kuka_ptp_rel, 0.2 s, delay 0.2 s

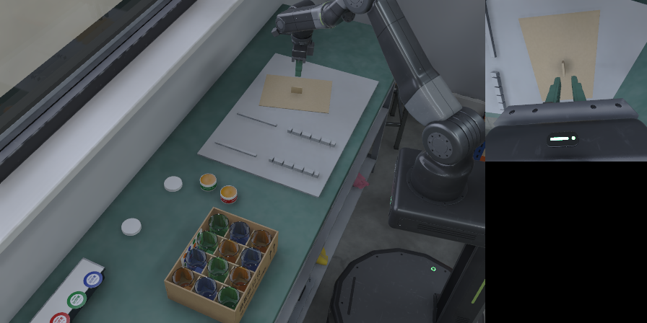R joints 35 60 60 0 59 -41, 542 -420 925, 0 0 -100, 10 -99 0, 20. Torso joints 535. Base. Camera 292 1100 2066, 20 -66 -72, -96 -28 -1

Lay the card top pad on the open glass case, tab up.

PTP_REL {A1 -0.16, A2 0.40, A3 0.33, A4 0.00, A5 -0.72, A6 0.16}
